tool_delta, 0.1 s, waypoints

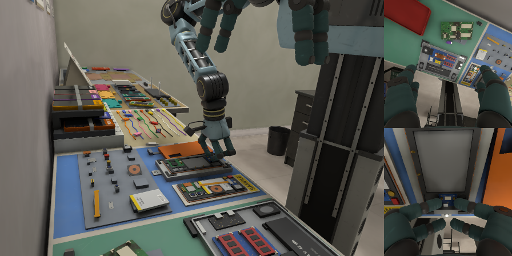R 99 340 726, 16 98 7, -41 0 91, 17, tips 19 -16 109, 19 17 109, -19 11 106, -19 -11 106. L 73 6 321, 0 100 0, -70 0 71, 112, tips 19 66 131, 19 -66 131, -19 -66 131, -19 66 131. Base. Camera 356, 2 32 95, 100 -7 0

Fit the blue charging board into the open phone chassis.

R500500500499501499505t500497500i500503500m500503500r500497500 L500500500500500500500 B501500500
